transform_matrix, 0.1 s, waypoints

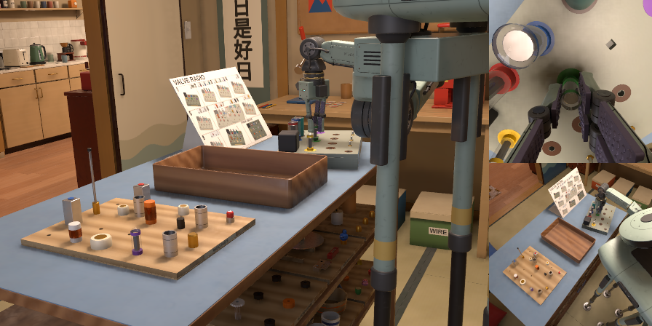R 683 -245 97, 0 -1 -100, -13 -99 1, 17. Base. Camera -558 1004 439, 77 -59 -25, -62 -78 -4
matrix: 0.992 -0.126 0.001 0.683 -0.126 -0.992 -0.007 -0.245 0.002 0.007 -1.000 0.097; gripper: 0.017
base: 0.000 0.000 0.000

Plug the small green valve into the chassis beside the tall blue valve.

matrix: 0.992 -0.126 0.002 0.683 -0.126 -0.992 -0.005 -0.245 0.003 0.005 -1.000 0.088; gripper: 0.000
base: 0.000 0.001 0.000
